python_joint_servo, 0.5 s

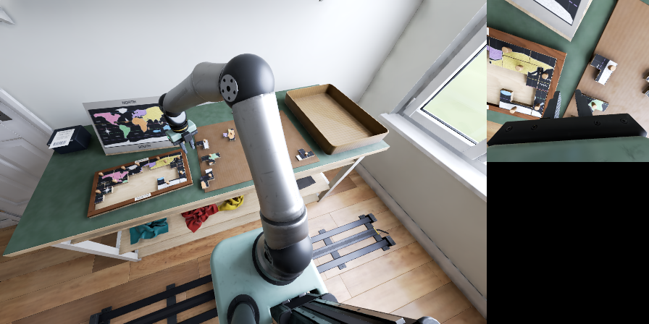R joints -4 34 27 94 -18 56 10, 540 220 79, 0 1 -100, 46 -89 -1, 28. Torso joints 469. Base. Camera 3 128 631, 57 -18 -80, -30 -95 0
arm.servo_j([-0.071, 0.600, 0.475, 1.641, -0.309, 0.979, 0.176])
arm.gripper.move(0.028)
torso.move(0.469)
base.move(0.000, 0.000, 0.000)

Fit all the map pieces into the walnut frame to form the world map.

arm.servo_j([0.030, 0.658, 0.543, 1.574, -0.379, 1.014, -0.231])
